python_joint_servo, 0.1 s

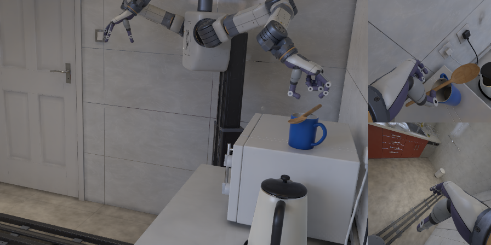R joints 110 22 -83 118 -104 97 -86, 451 0 514, 0 0 -100, 100 0 0, 96, tips 15 -12 123, 21 106 124, 4 106 125, -13 107 122, -28 104 102. L joints 58 133 -90 79 67 -70 97, -63 861 418, -14 12 -98, 73 -66 -18, 33, tips 16 -14 109, 15 -80 110, 6 -44 73, -10 -41 64, -22 -40 56. Torso joints 888. Base. Camera 538 1905 636, -21 -94 -26, -98 20 5
right.servo_j([1.924, 0.384, -1.454, 2.059, -1.808, 1.700, -1.498])
right.gripper.move(0.096)
right.move_thumb(0.015, -0.012, 0.123)
right.move_index(0.021, 0.106, 0.124)
right.move_middle(0.004, 0.106, 0.125)
right.move_ring(-0.013, 0.107, 0.122)
right.move_little(-0.028, 0.104, 0.102)
left.servo_j([1.006, 2.324, -1.579, 1.384, 1.161, -1.219, 1.694])
left.gripper.move(0.033)
left.move_thumb(0.016, -0.014, 0.109)
left.move_index(0.015, -0.080, 0.110)
left.move_middle(0.006, -0.044, 0.073)
left.move_ring(-0.010, -0.041, 0.064)
left.move_little(-0.022, -0.040, 0.056)
torso.move(0.888)
base.move(0.000, 0.000, 0.000)

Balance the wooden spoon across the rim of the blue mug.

left.servo_j([0.969, 2.383, -1.495, 1.439, 1.190, -1.274, 1.666])
left.gripper.move(0.034)
left.move_thumb(0.016, -0.013, 0.109)
left.move_middle(0.006, -0.044, 0.074)
left.move_ring(-0.010, -0.040, 0.065)
left.move_little(-0.021, -0.040, 0.057)
